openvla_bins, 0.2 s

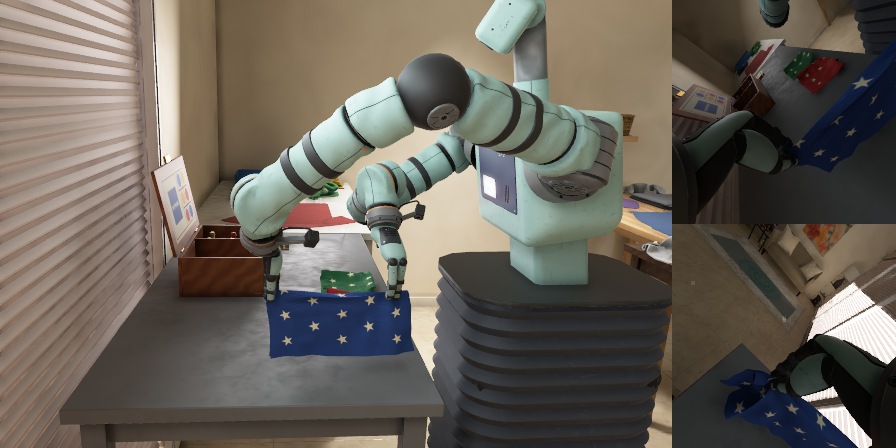R 99 120 920, -3 97 24, 9 24 -97, 0, tips 12 32 105, 18 42 105, 4 42 105. L -110 118 901, -3 97 24, 8 24 -97, 0, tips 13 -31 105, 19 -43 106, 6 -40 105. Base. Camera 478, 3 -97 -24

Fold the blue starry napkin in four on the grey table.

128 127 132 128 128 128 0 128 128 128 128 128 128 128 128 128 127 127 133 128 128 128 0 128 128 128 128 128 128 128 128 128 128 128 128
